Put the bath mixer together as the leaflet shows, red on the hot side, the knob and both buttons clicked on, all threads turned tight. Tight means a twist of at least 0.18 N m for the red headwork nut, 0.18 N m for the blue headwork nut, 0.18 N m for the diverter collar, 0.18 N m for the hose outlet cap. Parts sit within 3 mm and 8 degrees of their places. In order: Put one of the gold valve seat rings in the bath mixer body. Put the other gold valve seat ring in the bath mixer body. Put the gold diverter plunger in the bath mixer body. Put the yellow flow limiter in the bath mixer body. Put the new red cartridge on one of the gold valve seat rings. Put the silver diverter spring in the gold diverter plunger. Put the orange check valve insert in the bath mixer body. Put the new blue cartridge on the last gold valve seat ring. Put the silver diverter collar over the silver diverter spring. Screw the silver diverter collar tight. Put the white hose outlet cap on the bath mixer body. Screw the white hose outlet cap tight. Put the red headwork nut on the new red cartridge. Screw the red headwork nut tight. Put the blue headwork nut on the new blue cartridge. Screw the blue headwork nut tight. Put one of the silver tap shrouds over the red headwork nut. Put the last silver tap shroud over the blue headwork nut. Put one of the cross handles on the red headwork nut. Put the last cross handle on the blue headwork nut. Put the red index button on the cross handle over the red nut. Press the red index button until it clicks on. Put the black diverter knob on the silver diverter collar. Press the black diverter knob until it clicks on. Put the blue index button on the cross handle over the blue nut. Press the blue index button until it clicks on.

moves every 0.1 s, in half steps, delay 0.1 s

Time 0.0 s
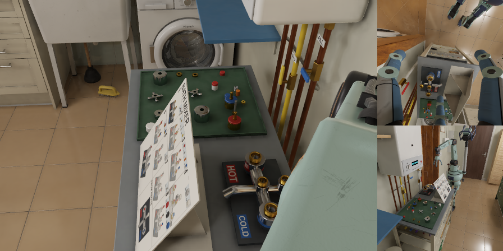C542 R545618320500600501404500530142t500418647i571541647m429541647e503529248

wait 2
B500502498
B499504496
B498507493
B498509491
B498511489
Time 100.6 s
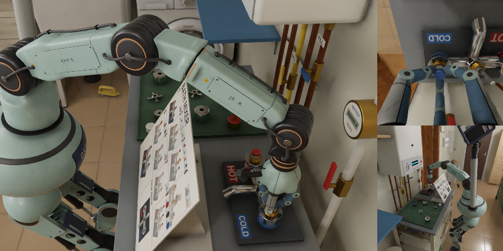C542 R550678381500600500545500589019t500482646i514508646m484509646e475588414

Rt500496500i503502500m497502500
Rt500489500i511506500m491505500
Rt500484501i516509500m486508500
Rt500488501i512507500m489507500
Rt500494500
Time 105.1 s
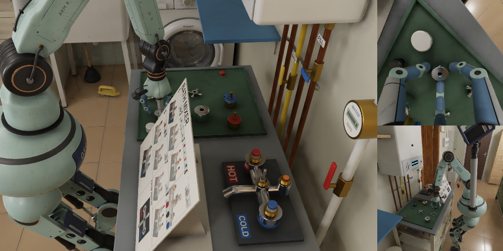C542 R473696492500600500477500597044t500470646i525514647m474516646e451552474

Rt500504500i495497500m504497500
R500500500t500504500i495497500m504497500
Rt500504500i495497500m504498500
Rt500504500i499500499m500501500
R500498500t500502499i495497497m505498498
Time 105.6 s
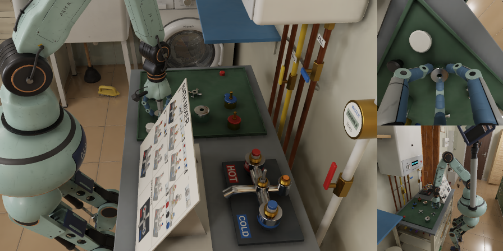C542 R473697492500600500477500597032t500476647i519511648m478512647e451553474

R504482501t500506497i489494494m510494495
R513462502500496500500t500510496i484491493m515491493
R540456505500482500500t500510496i485492493
R569460508500464500500
R592468507502448501500m514493494
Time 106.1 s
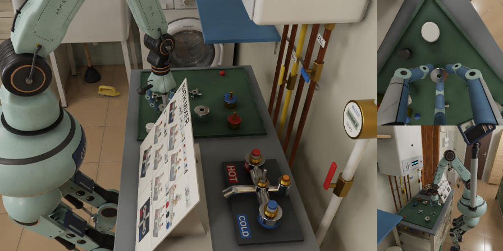C542 R479690492500600500468500595030t500476646i518510646m479511646e448549471

R600476498502438501500
R600478481500434500500
R595478460500434500500
R579480438501448498500
R562480419501464498500
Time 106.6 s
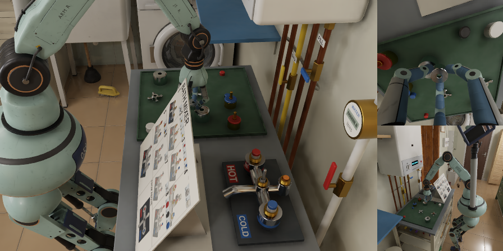C542 R505683487499600500422499562030t500476646i518510646m479511646e454553467

R545478409499482497500
R533478402498494499500
R525480399
R524480398
R524478398
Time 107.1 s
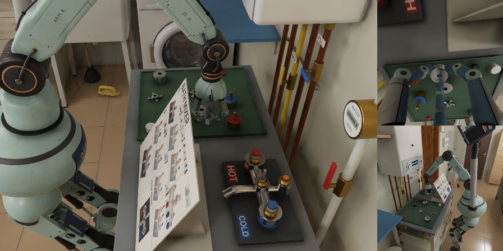C542 R516677458499600500415499553030t500476646i518510646m479511646e457552452

R527478397
R530480399
R536480401
R542478403
R547480409500500500500
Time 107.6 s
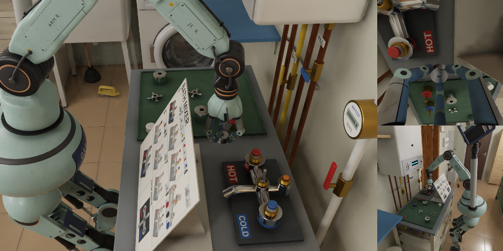C542 R525671431499600500415499553030t500476646i518510646m479511646e459554440

R555480412
R560480415t500510496i487492494
R564480420
R567482427
R561486442
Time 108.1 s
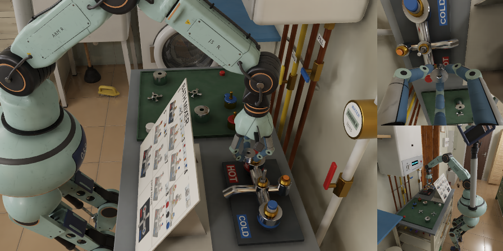C542 R540666410499600501415499553030t500476646i518510647m479512646e465563432

R547490459
R526496479
R507498493
hold
hold
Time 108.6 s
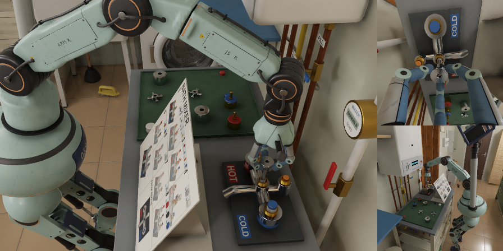C542 R548664403499600500415499553030t500476646i518510647m479512646e471572427

R500514500499496497500
R500528500499492497500
R500534500500490500500
R500532500500492500500
R500526500
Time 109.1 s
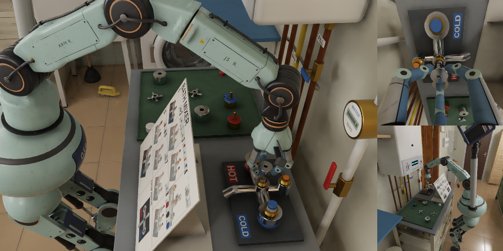C542 R548669402500600500412500548030t500476646i518510647m479512646e471574426

R500518500t500509496i488494495m511494496
Rt500507497i490495496m508495497
R500502500
R500500500m509495496
hold
R500502500
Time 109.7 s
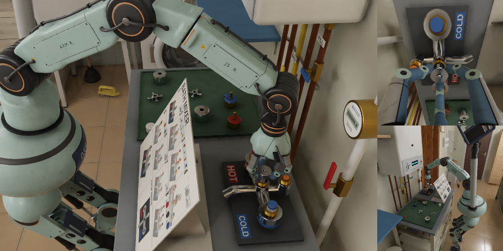C542 R548673402501600500412500547030t500476646i518510647m479512646e472575426

R500514500
R500526500
R500526500i491495496m508496497
R500520500500508500500
R500510500500550500500i492495496
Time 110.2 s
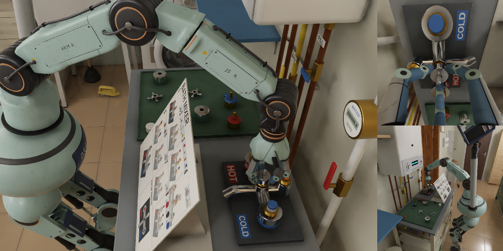C542 R548678402500600500412500548030t500476646i518510647m478512646e473577426

R499504502500594500500
R499504502498614499500
R501504503498618499500i490494496m510494496
R502504501500620500500t500508497i489494495m511493495
R502504501500622500500t500509497i488494495
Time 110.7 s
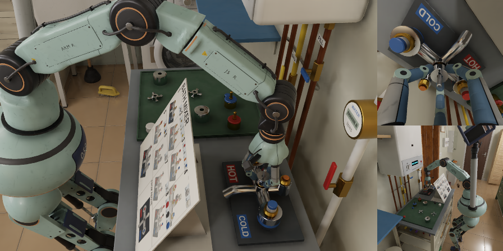C542 R548679403501600499495501600030t500477646i519510646m479512646e474578426

R502504501499622502500
R503502499499620502500m510492496
R503502499500620500500
R501504498500620500500
R501504498500620500500
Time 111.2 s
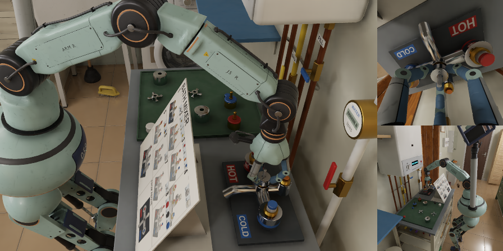C542 R549679403500600500582500557030t500477646i519510647m479512646e474579426

R501504498498618499500
R502504497498620499500
R501504496499620502500
R501504496499618502500
R499504497500620500500
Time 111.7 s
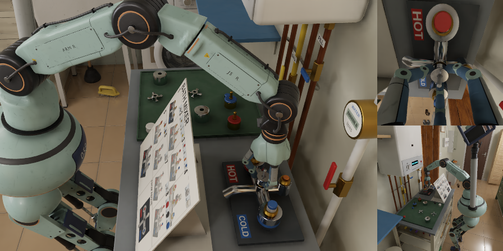C542 R549679403499600500581501441030t500477646i519510647m479512646e475580426

R498502496498620499500
R498502496499622502500
R498504496499622502500
R497504498498622499500
R497502498498620499500
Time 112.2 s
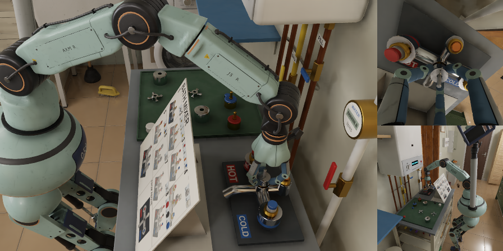C542 R549679403500600501493501400030t500476646i519510647m479512646e474580425

R497502498499620502500
R497504498499620502500
R496504499500620500500
R496502499500620500500
R497502501499612502500
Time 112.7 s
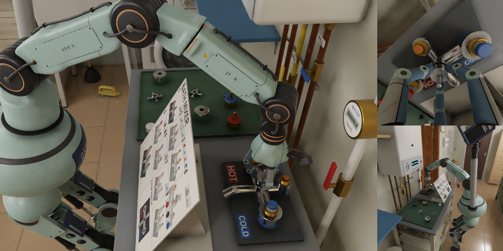C542 R549679402501600501407501463030t500476646i518510646m479511647e474578425

R497502501499570502500
R499502502500526500500
R500502500
hold
Rt500507497i491496496m508495496
Rt500502499i497499499m503498499
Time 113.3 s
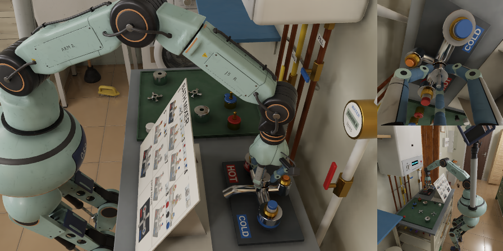C542 R548679402501600500400501505030t500476646i518510646m479511647e474578426

R500500500500490500500t500499500i501500500m499500500
R502502501502450501500t500497500i503501500m497501500
R503502502502408501500t500496500i504502500m496502500
R503502502500386500500
R501500503500382500500t500499500m499502500
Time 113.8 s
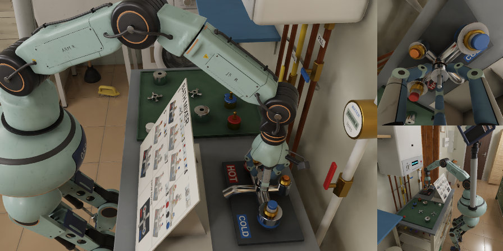C542 R549679403500600501409500459038t500472646i522512647m475513647e474579425

R499500502500382500500i503502500
R498500499503382499500
R498500499503382499500
R500500500500382500500t500499500
R500500500500382500500
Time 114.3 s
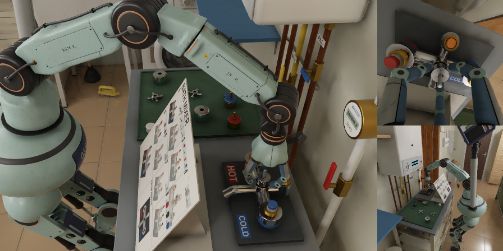C542 R549679403500600501495501400041t500472646i525514647m475514647e474579426

R500500500502380501500
R498500499502382501500
R498500499501382498500
R500500500501380498500
R500500500500380500500
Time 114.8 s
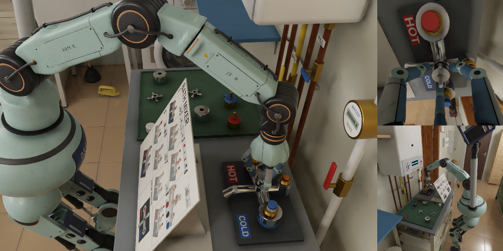C542 R548679403500600500588500452042t500471646i525514647m475514647e474579426

R500500500502384501500
R500500500502384501500
R499500497500380500500
R501500498500380500500
R500500500500382500500
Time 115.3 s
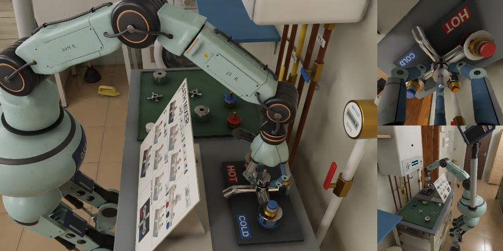C542 R548679402500600499575501566042t500471646i525514647m475514647e474579426

R500500500500384500500
R500500500502380501500
R500500500502380501500
R501500498501380498500
R503500499501380498500
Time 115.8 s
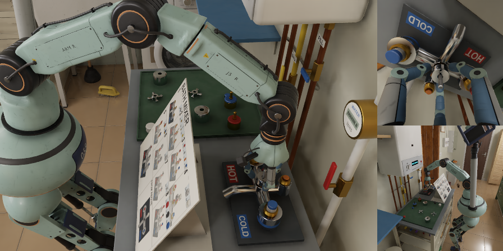C542 R549679402500600500474500597042t500471646i525514647m475514647e474579426

R502500501500382500500
R501500503500392500500
R500500500500430500500
R500500500500476500500
hold
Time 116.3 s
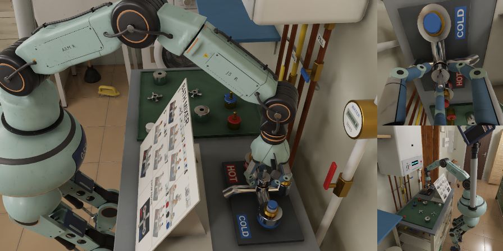C542 R549679402501600500416501554042t500471646i525514647m475514647e474579426

hold
R500500500500510500500t500504501i495498500m505498500
R498500499500520500500
R498500499500536500500t500505500i495497500m505498500
R500500500500556500500t500506500i495497500m501500500
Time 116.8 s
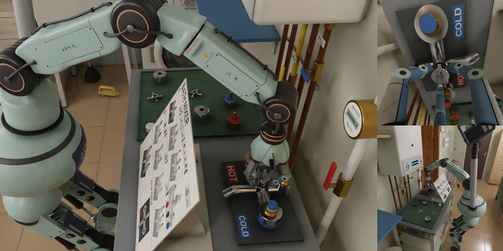C542 R549679403501600500421501562035t500474647i521513647m478513647e474579426

R501500498500580500500t500506500i498499500
R500500500500602500500t500502499i496498498m504496498
R500502500500612500500t500505497i491495496m509493496
R500502500499612502500t500508496i487493494m514490494
R498500499499612502500t500509496i486493494m513491494
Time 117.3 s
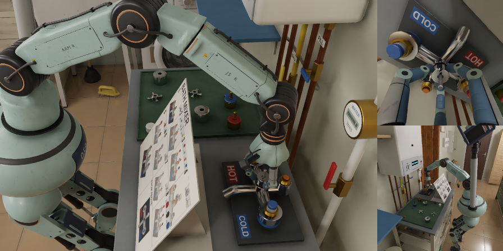C542 R549679403500600500506500600031t500477647i520511647m479513647e474579426

R498500499498612499500
R498500499498614499500i486494494
R500500500500616500500i487494494
R500500500499616502500
R498500499499614502500
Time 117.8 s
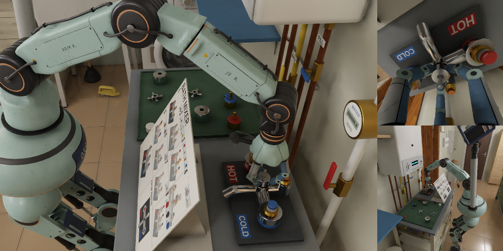C542 R548679403500600500585500553030t500478646i520511647m480513647e474579426

R498500499500614500500
R499500497498614499500
R499500497497616501500
R498500499499614502500
R498500499500612500500
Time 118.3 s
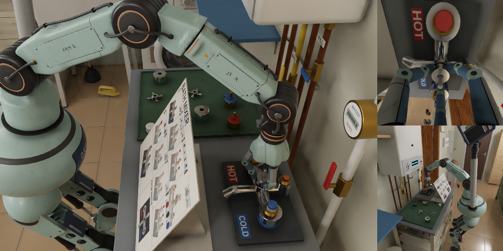C542 R549680403499600500587500451030t500477646i521511647m480513647e474579426

R498500499500614500500i486495494
R498498499500614500500
R498500499499614502500
R498500499497616501500
R498498499498614499500
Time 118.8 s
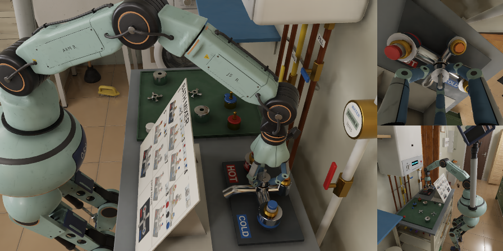C542 R549680403500600501499501400030t500477646i520511647m480512646e474579426

R498498499500614500500
R498500499500614500500
R498500499499616502500i485496494m512494495
R500498500499614502500
R500498500500614500500
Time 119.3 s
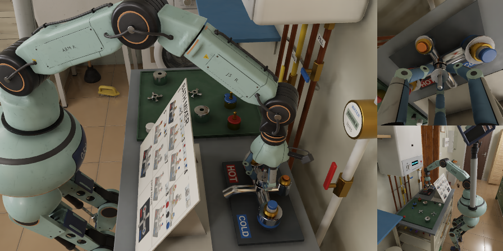C542 R549680403500600501407500463030t500477646i520511646m480512647e474579426

R498498499498604499500
R498498499500568500500
R500498500500524500500
hold
hold
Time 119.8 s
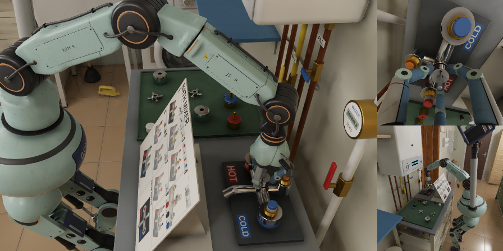C542 R549680403501600500401501512030t500477646i519512646m479512647e474579426

Ri487494494m513494494
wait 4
R500496500t500504498i493497497m507497497
R500494500500492500500t500499500i499500500m501500500
R499496502500452500500t500498500i502501500m498501500
R499498502500406500500t500496500i503502500m497502500
R500502500500386500500t500496500i504501500m496502500
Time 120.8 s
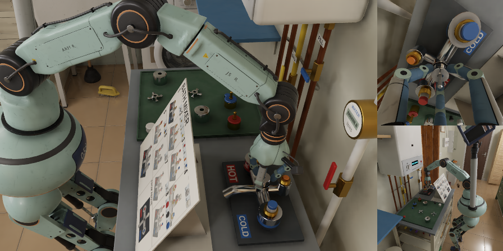C542 R549679403501600500401501487034t500475646i521513647m478513647e474579426

R500502500500380500500i503501500m497502500
R499500502502380501500m499501500
R499500502502380501500t500499500i501501500
R498502499500380500500i501500500m500499500
R498500499501380498500
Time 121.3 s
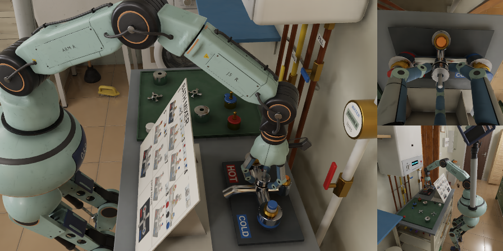C542 R549679403500600500468500405041t500472646i524514647m475515647e474579426

R500500500503378499500
R500500500502380501500
R498500499500380500500
R498500499500378500500
R498500499500380500500
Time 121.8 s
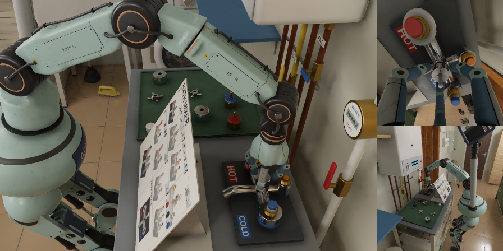C542 R548679403500600500572500430042t500471646i525514647m475514647e474579426

R500500500502380501500
R500500500502380501500
R501500498500378500500
R501500498501382498500
R500500500502380501500
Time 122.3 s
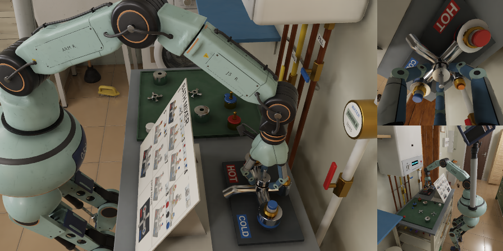C542 R548679402500600500589500545042t500471646i525514647m475514647e474579426

R500500500502380501500
R500500500500382500500
R501500498501380498500
R500500500500378500500
R500500500500380500500
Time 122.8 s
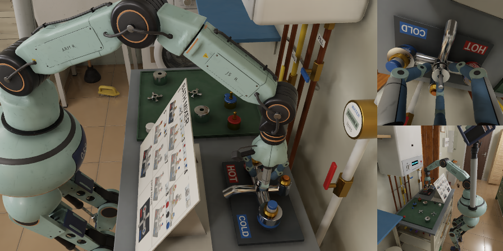C542 R548679402500600499498501600042t500471646i525514647m475514647e474579426

R502500501500380500500
R503500499502380501500
R502500501502388501500
R500500500501430498500
R500500500501474498500
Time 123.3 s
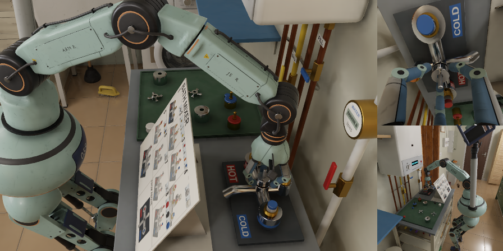C542 R549679402501600500416500555042t500471646i525514647m475514647e474579426

R498500499500496500500
R500500500
R500500500500502500500t500505500i495497500m505497500
R500500500500510500500
R500500500500520500500t500505500i495497500m505497500
R500500500500536500500t500505500i495497499m501500499
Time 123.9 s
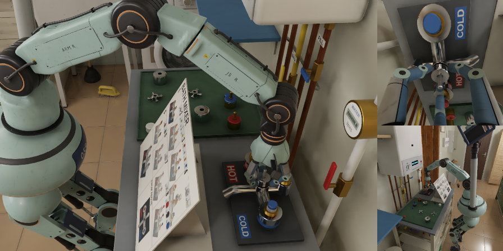C542 R549679402501600500418500557034t500476646i521512647m477513647e474579426

R500500500500554500500t500501500i498499499m503498499
R500500500500580500500t500503498i493497497m507495497
R500500500499604502500t500506497i490495495m511492495
R498500499499610502500
R498500499498612499500t500507497i489495495m511492495
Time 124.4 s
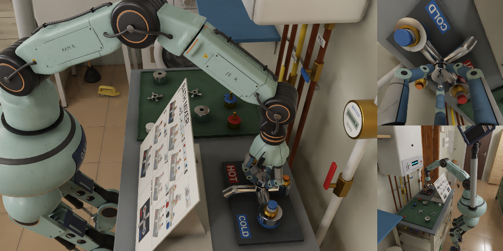C542 R549680403500600500475500597031t500477646i520511646m479513647e474579426

R498500499498614499500t500508497i488494495m512492495
R499498497499616502500i487494495
R499498497499614502500m513491494
R498500499498614499500
R498500499498614499500i486493494m512491494
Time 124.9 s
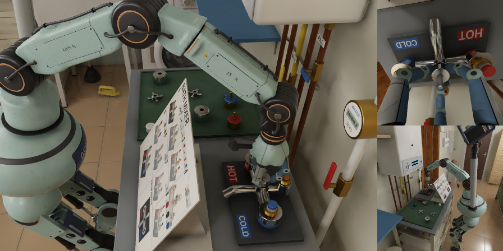C542 R548680403500600500572500569030t500478646i520511647m480513647e474579426

R498498499500614500500
R499498497499614502500
R499500497499614502500
R498500499500614500500
R498498499498614499500i486495494m511491495
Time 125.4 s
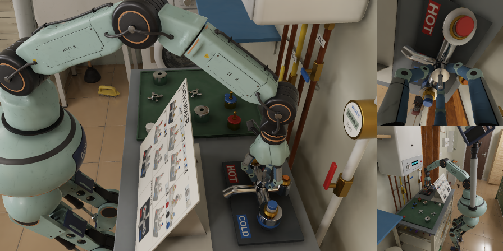C542 R549680403499600500596501471030t500478646i520511647m480513646e474579426

R498498499499616502500
R498500499499614502500
R498500499500612500500
R498498499498614499500
R498498499497614501500
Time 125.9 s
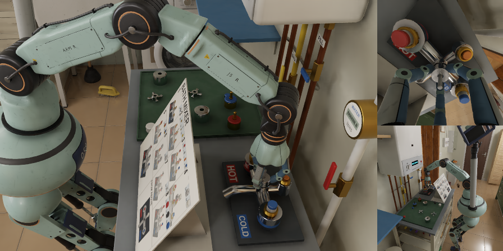C542 R549680403500600501530501405030t500477646i520511647m480512647e474579426

R498498499499614502500
R498500499500614500500
R498498499500614500500
R498498499500614500500
R498500499499616502500
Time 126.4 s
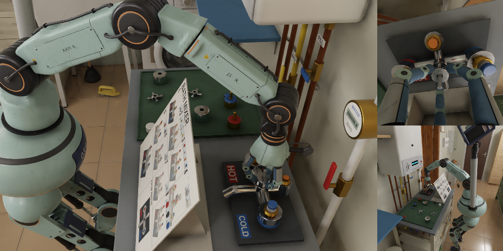C542 R549680403500600501424501435030t500477646i520511646m479512647e474579425

R498498499497614501500
R500498500497606501500
R500498500500566500500
R500498500500524500500
Rt500507497i490496496m511494495
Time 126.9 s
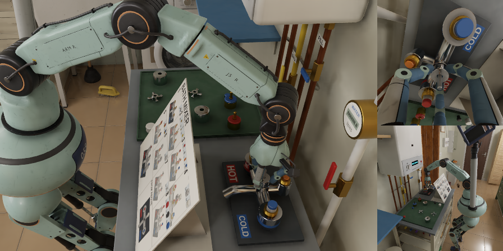C542 R549680402500600500401500512030t500477646i519511646m479511647e474579426

hold
Rt500506498i492497497m508495497
Rt500502499i497499499m503498499
R500496500500492500500t500499500i501500500m499500500
R500498500500450500500t500497500i503501500m497501500
R499500502500406500500t500495500i504502500m497502500
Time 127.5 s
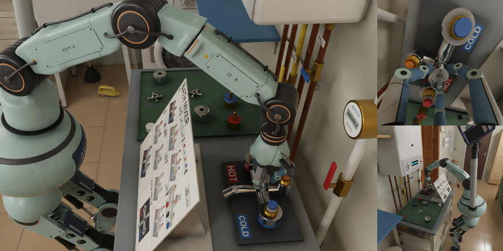C542 R549679402500600500400500497034t500475646i521512647m476512647e474579426

R499502502502386501500
R500502500503384499500t500498500i503502500m498502500
R500502500503382499500m499501499
R499500502500380500500m500501499
R499500502500380500500
